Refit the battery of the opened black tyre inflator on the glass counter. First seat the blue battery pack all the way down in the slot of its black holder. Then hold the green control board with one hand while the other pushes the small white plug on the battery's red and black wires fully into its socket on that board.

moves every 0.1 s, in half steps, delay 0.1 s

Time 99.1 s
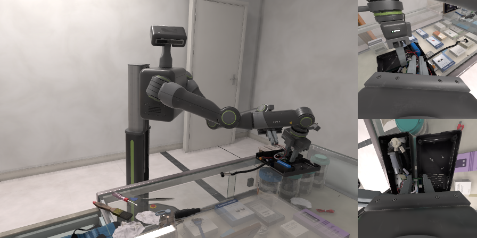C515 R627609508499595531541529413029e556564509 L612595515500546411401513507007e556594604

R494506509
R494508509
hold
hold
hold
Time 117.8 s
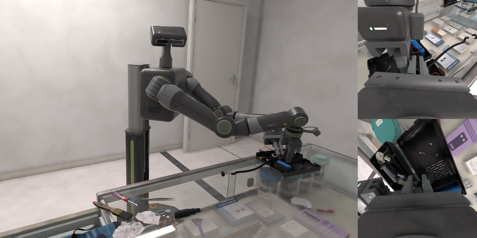C515 R625610508506596526492527404024e552574509 L616605505492548412402511515007e564582601

hold
hold
hold
L498502504
L496506505
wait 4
L498506504
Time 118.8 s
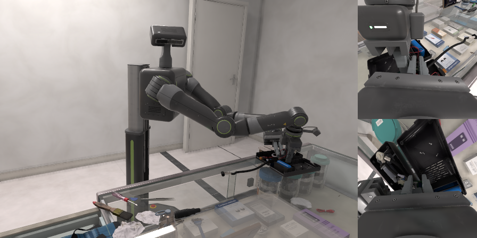C515 R625610508506596526492527404024e552574509 L616606505492547412402512515007e564582601

hold
hold
L499510506
L497512507
hold
hold
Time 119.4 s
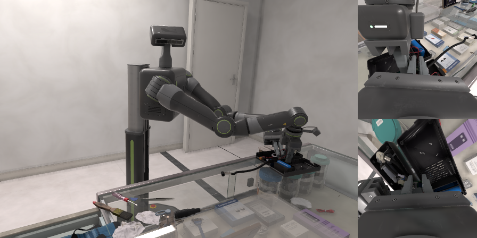C515 R625610508506596526492527404024e552574509 L616606505492546412402512515007e564582601

hold
hold
hold
L497516507
L498520508
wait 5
L499512506
L498504504
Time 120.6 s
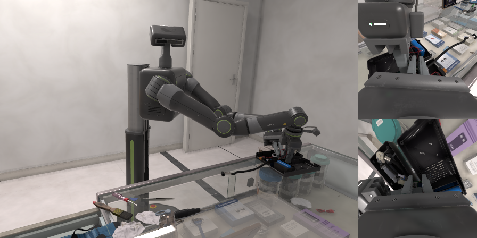C515 R625610508506596526492527404024e552574509 L616606506492546411402512515007e564582602

L497498502
L497492502
L497490502
hold
hold
